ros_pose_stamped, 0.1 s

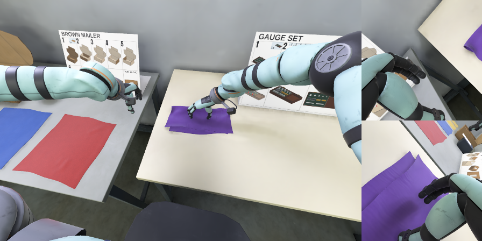R 531 25 23, -1 2 -100, -7 100 2, 59, tips 13 3 104, 18 75 105, 3 75 105. L 465 265 127, 1 0 -100, -100 -2 -1, 56, tips 12 -5 104, 18 -73 105, 3 -73 105. Base. Head 11 46. Camera 140 18 514, 58 14 -80, 20 -98 -3
right_pose: {position: {x: 0.5310, y: 0.0248, z: 0.0228}, orientation: {x: 0.037, y: -0.999, z: -0.012, w: 0.002}}
right_gripper: {position: 0.0595}
right_thumb: {thumb_x: 0.0129, thumb_y: 0.0033, thumb_z: 0.1042}
right_index: {index_x: 0.0176, index_y: 0.0753, index_z: 0.1053}
right_middle: {middle_x: 0.0034, middle_y: 0.0754, middle_z: 0.1050}
left_pose: {position: {x: 0.4655, y: 0.2647, z: 0.1270}, orientation: {x: -0.714, y: 0.700, z: -0.004, w: 0.002}}
left_gripper: {position: 0.0556}
left_thumb: {thumb_x: 0.0124, thumb_y: -0.0050, thumb_z: 0.1041}
left_index: {index_x: 0.0180, index_y: -0.0730, index_z: 0.1055}
left_middle: {middle_x: 0.0033, middle_y: -0.0734, middle_z: 0.1050}
base: {forward: 0.0000, left: 0.0000, turn_left: 0.000}
head: {pan: 0.201, tilt: 0.800}

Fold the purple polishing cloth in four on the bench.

right_pose: {position: {x: 0.5316, y: 0.0248, z: 0.0201}, orientation: {x: 0.035, y: -0.999, z: -0.012, w: 0.002}}
right_gripper: {position: 0.0592}
right_thumb: {thumb_x: 0.0130, thumb_y: 0.0034, thumb_z: 0.1041}
right_index: {index_x: 0.0175, index_y: 0.0747, index_z: 0.1052}
right_middle: {middle_x: 0.0035, middle_y: 0.0748, middle_z: 0.1050}
left_pose: {position: {x: 0.4654, y: 0.2646, z: 0.1271}, orientation: {x: -0.714, y: 0.700, z: -0.004, w: 0.002}}
left_gripper: {position: 0.0559}
left_thumb: {thumb_x: 0.0125, thumb_y: -0.0048, thumb_z: 0.1041}
left_index: {index_x: 0.0180, index_y: -0.0732, index_z: 0.1055}
left_middle: {middle_x: 0.0034, middle_y: -0.0736, middle_z: 0.1051}
base: {forward: 0.0000, left: 0.0001, turn_left: 0.000}
